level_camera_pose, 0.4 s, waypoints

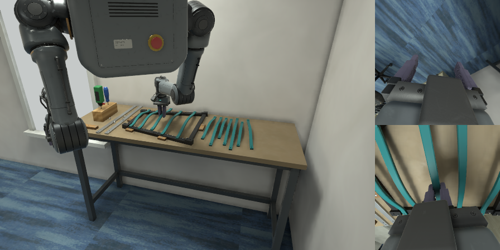R -157 575 1374, 0 100 0, 96 0 -27, 16. L -549 508 924, 0 100 0, 93 0 38, 94. Base. Camera 641, 0 42 91, 100 0 0
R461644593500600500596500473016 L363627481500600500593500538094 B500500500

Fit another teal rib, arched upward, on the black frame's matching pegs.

R462649596500600500596500473000
